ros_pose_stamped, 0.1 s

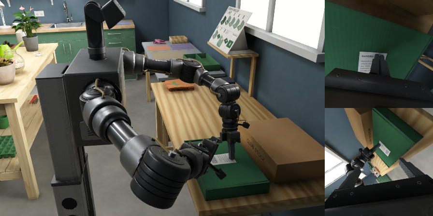R 442 -196 1041, 46 74 -49, -47 -27 -84, 110. L 589 15 889, 2 -31 -95, 6 -95 31, 3. Base. Camera 194 -1120 1658, 7 91 -41, 100 -9 -2
right_pose: {position: {x: 0.4417, y: -0.1958, z: 1.0414}, orientation: {x: -0.793, y: 0.342, z: -0.078, w: 0.498}}
right_gripper: {position: 0.1096}
left_pose: {position: {x: 0.5894, y: 0.0153, z: 0.8894}, orientation: {x: 0.987, y: 0.033, z: 0.007, w: 0.156}}
left_gripper: {position: 0.0030}
base: {forward: 0.0000, left: 0.0000, turn_left: 0.000}

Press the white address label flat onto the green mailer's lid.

right_pose: {position: {x: 0.4426, y: -0.1955, z: 1.0408}, orientation: {x: -0.792, y: 0.343, z: -0.077, w: 0.499}}
left_pose: {position: {x: 0.5898, y: 0.0153, z: 0.8870}, orientation: {x: 0.987, y: 0.033, z: 0.006, w: 0.156}}
left_gripper: {position: 0.0066}
base: {forward: 0.0000, left: 0.0000, turn_left: -0.001}
